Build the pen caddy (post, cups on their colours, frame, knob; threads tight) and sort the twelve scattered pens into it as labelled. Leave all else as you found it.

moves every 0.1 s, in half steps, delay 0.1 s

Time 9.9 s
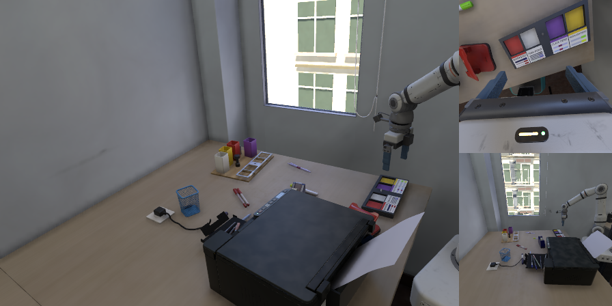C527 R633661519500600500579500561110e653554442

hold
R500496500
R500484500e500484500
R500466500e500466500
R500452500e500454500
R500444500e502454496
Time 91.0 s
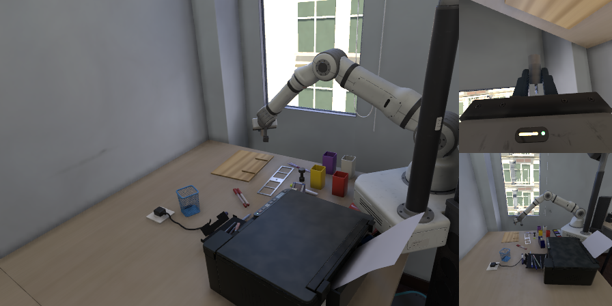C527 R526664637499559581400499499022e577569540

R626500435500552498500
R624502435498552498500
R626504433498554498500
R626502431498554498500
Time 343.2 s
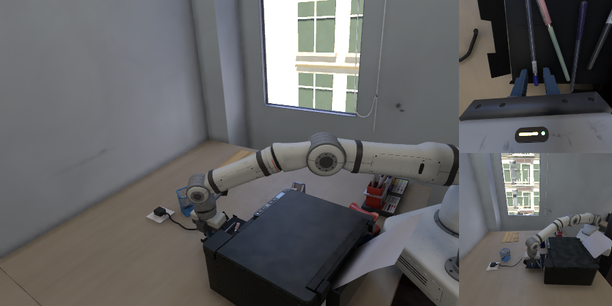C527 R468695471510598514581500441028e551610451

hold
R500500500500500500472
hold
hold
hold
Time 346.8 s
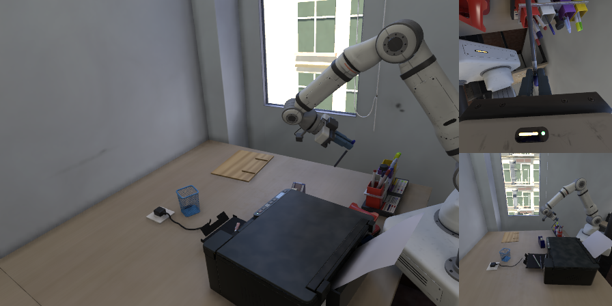C527 R593635512583555493525474593009e603544472

R625498553475462483500
R623506553477466483500
R617518549479468485500
R586540537483474489500
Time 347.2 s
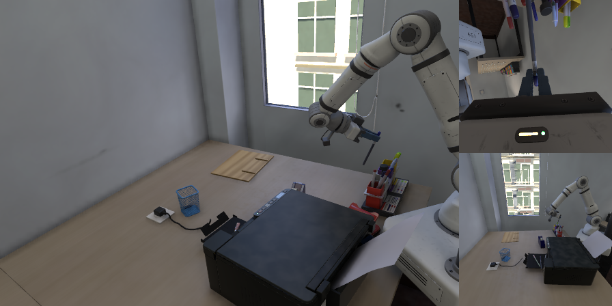C527 R619635522589545506498490600009e613540474

R549560523488480493500
R517560511
R502546504498496498500
R498524500
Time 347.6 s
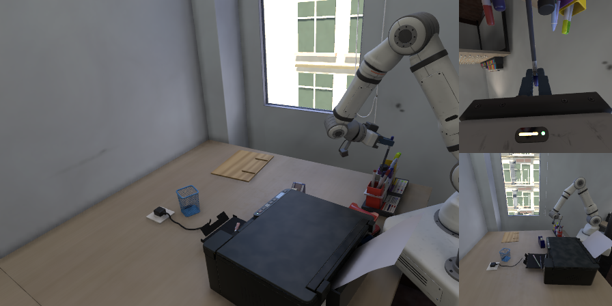C527 R631644527590541514484500599009e613543479

hold
hold
hold
R498518500
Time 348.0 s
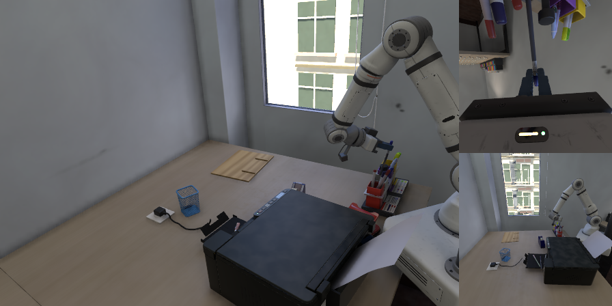C527 R631647527590541515484500599009e611544481

R496538500
R494552500
R494554498
R496556498
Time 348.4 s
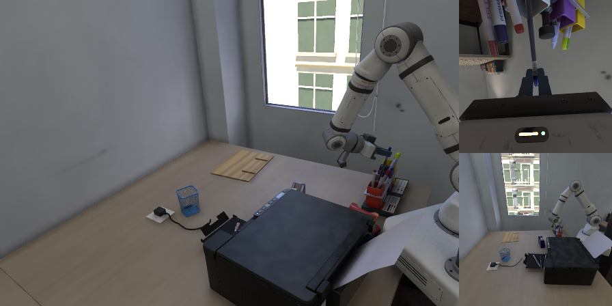C527 R630655527590541514484500599009e607548485

R496554498
R496546500
R498534498502500502511
R498518498
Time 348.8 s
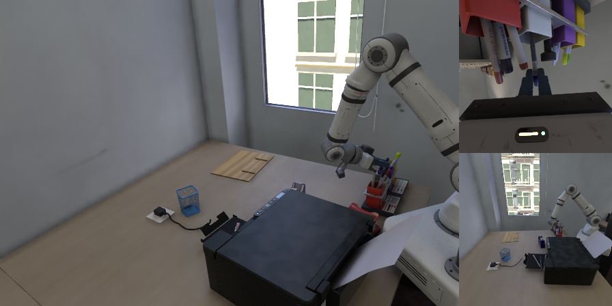C527 R629665527590541515484500599009e602555490

R500506500500500500500
hold
hold
hold
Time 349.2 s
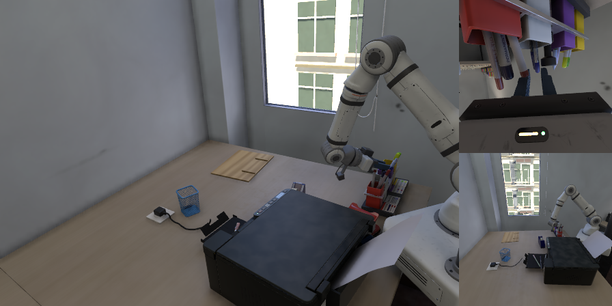C527 R629667527590541515484500599020e600557491

R500500498
R496494498
R484478497
R468460494500502502508
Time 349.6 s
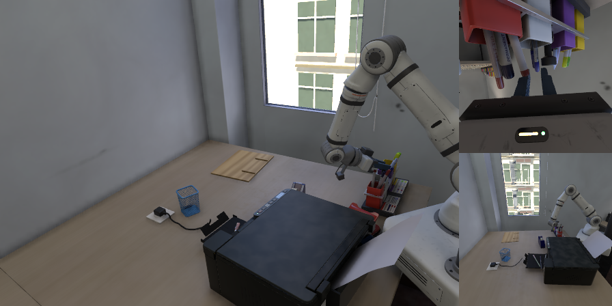C527 R628666527590541515484500599020e600557491

R453450489502506502500
R439446483504514504500
R414448475508526506500
R392454466511536509500
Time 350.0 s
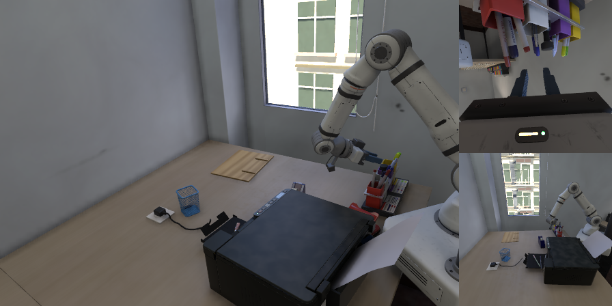C527 R618656524590542510490498600028e601552485

R377466459511544511500
R373474457513548511500
R371482455515552513500
R367488453515556513500
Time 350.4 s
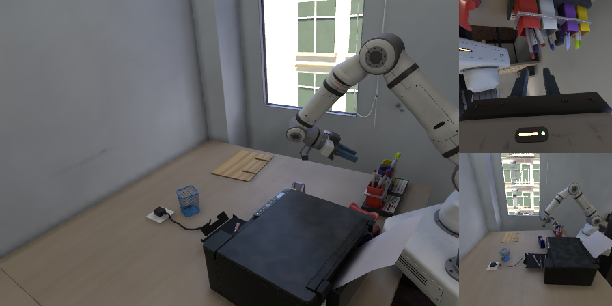C527 R593649516586549487521489597028e596554482

R367492453515558515500
R365496456515560515500
R363500456517560515500
R361504456517562515500
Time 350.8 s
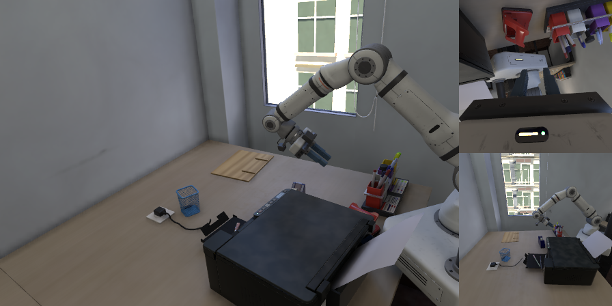C527 R566647507570560462558483580028e589560483

R361510458517562515500
R361516460517562517500
R361526460517562517500
R362534462515562517500
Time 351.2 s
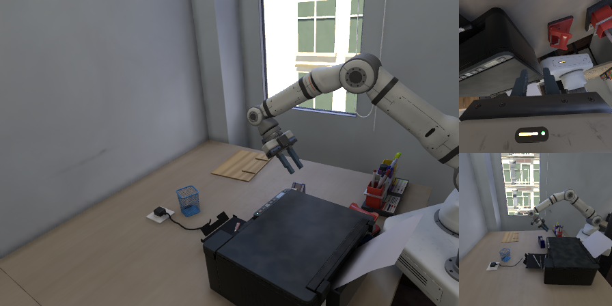C527 R538649499543572446587483547028e583566484

R366546464515560515500
R368554469515558515500
R372564469515554513500
R378572473515550513500
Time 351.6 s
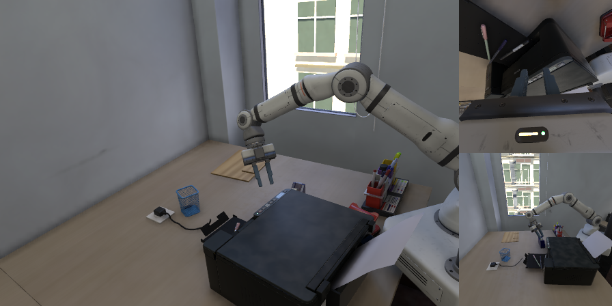C527 R511658492513581443599490508028e577572482

R386582474513548513500
R405590479511542511500
R435590488509532510500
R464584496508522506500
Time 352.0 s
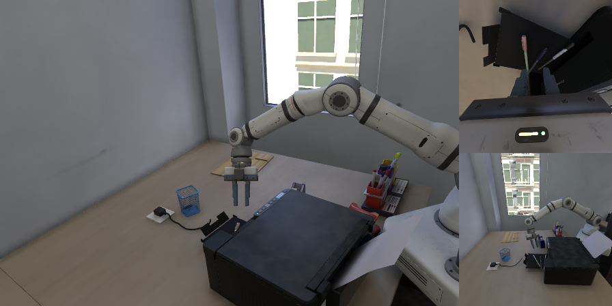C527 R490674487491585449598497478028e570580479

R488564501504512504500
R498542500
R500520502
hold
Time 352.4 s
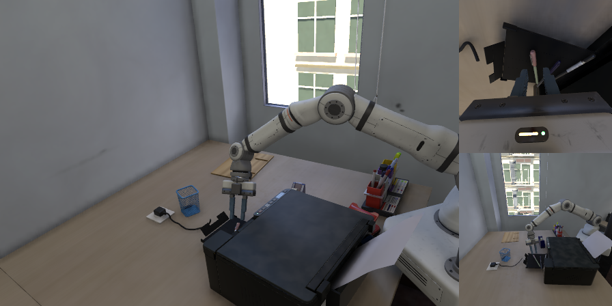C527 R487686487485586452596500471028e567586479

hold
hold
R500512500
R498526500
R498534500502502500500
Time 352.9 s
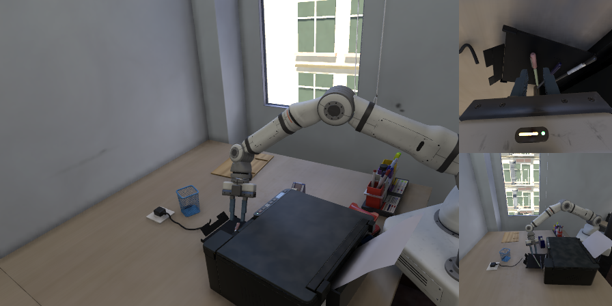C527 R487688487485586452596500471028e567587480

R498528500
R500522500
R500516500
hold
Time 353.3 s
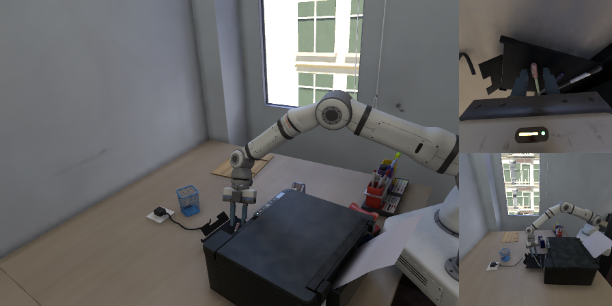C527 R487693487485587453595500470028e565590480

hold
R500500500500500500472
hold
hold
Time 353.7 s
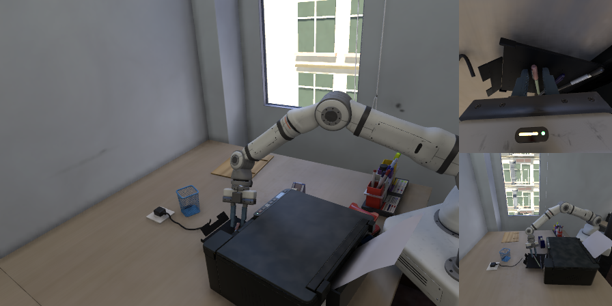C527 R487694487485587453595500470021e565591480

hold
hold
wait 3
R505482512
R509464526
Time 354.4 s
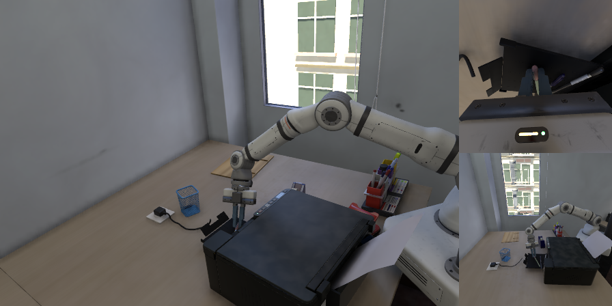C527 R487694487485587453595500470010e565591480

R512448537
R514442539
R526428543
R543412544
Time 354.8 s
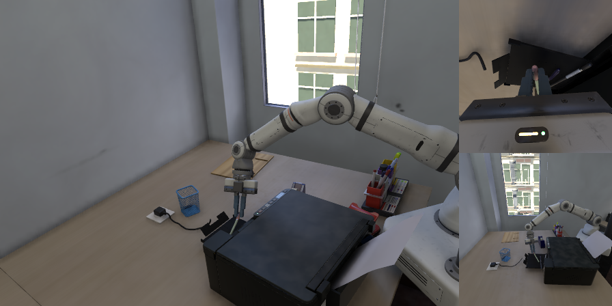C527 R489685493485587453595500470010e568586482

R564402538
R580398530
R591396521
R595398519502500496500
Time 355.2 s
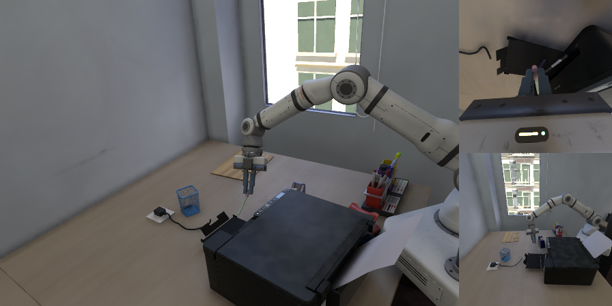C527 R500666501484587453595501470010e579571484

R601406520511506487500
R608414524521514479500
R618422525530520472500
R626434531538524466500
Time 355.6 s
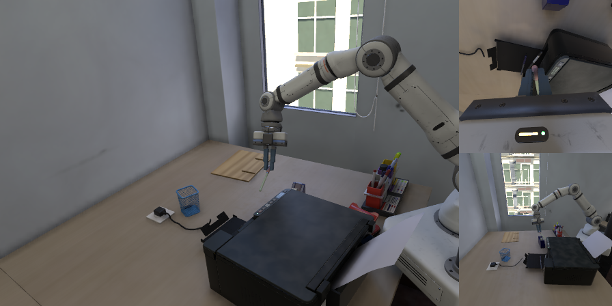C527 R521647505488591460594497465010e595553479

R632450535542528462500
R638464534544530459500
R644478536546532457500
R648486536550532457500
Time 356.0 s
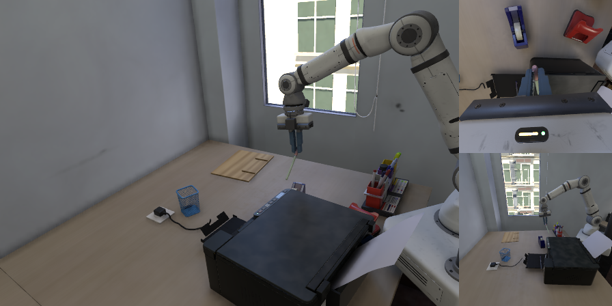C527 R547636511507599486583487446010e611539468

R648492538550532457500
R648494536548532457500
R648496536546530457500
R648494534546528459500
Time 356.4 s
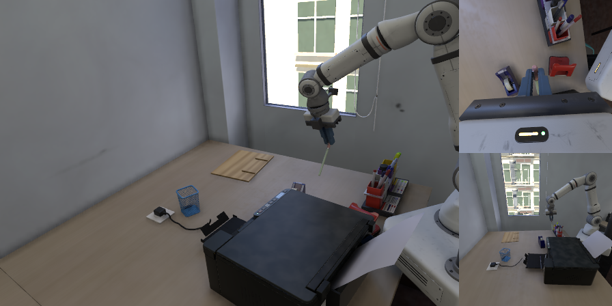C527 R577634518535593513565486425010e621533461

R646492532542526464500
R646494530536524468500
R642500528529520474500
R634512524519514483500
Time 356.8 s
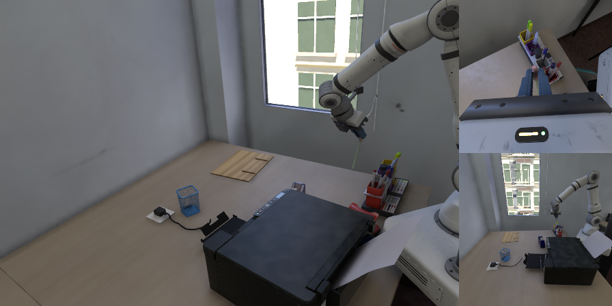C527 R607633525560575528547495412010e627532459

R603538518512506491500
R567560510
R526564505
R506550502
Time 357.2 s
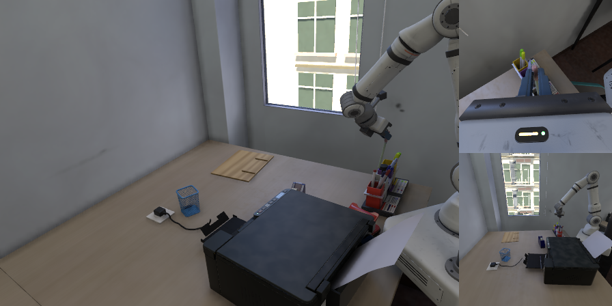C527 R628639528567567531542500409010e630531462

R498526500
R498508500500500500500
hold
R500500500
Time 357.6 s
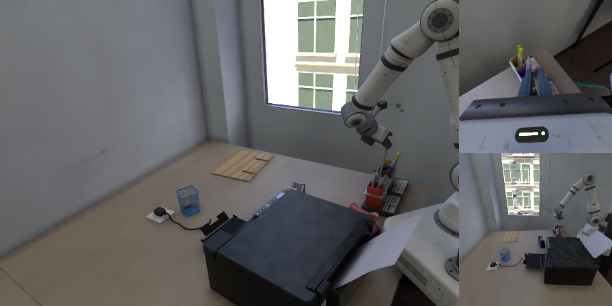C527 R629646528567567531542500409010e627533466

hold
R500512498
R498530498
R498548498
R496556498
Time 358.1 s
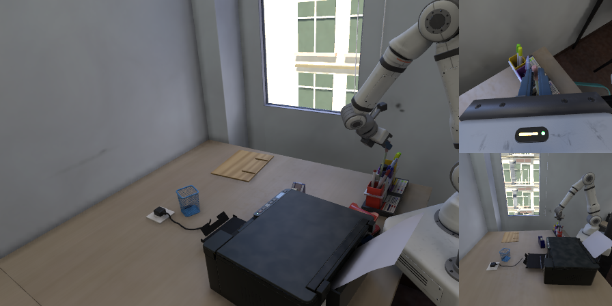C527 R629648528568567531542500409010e625534468

R498560496
R496560494
R498554496
R498542498
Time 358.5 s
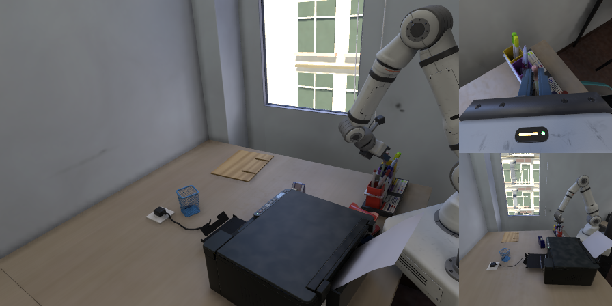C527 R628660527568567531542500409010e618539475

R498528498500500500512
hold
hold
hold
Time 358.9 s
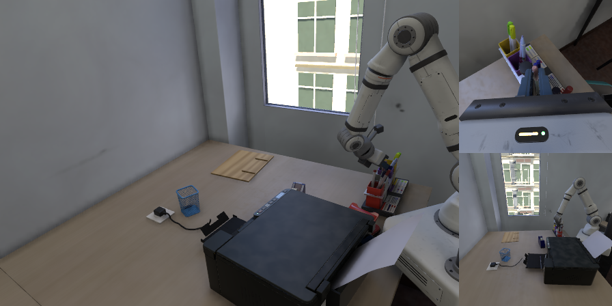C527 R628667527568567531542500409016e613543479

hold
hold
hold
R502500500
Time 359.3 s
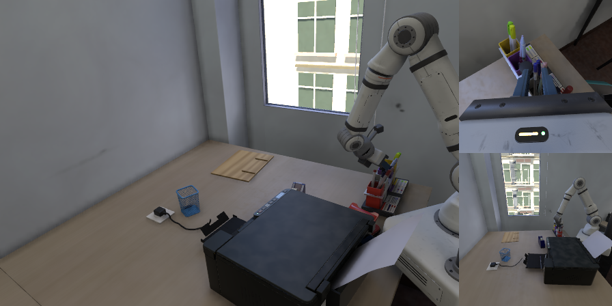C527 R628666527568567531542500409022e613542479

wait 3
R488482495
R473464490498500500495
R461446482496498504500
R457438478492498506500
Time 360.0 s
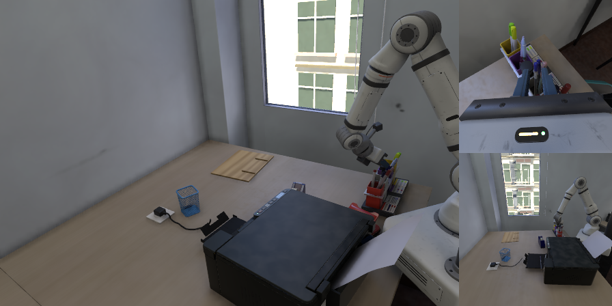C527 R625663526568567531542500409022e614541477

R442428473487494511500
R426428468481492515500
R402450462477490517500
R381480455475490519500
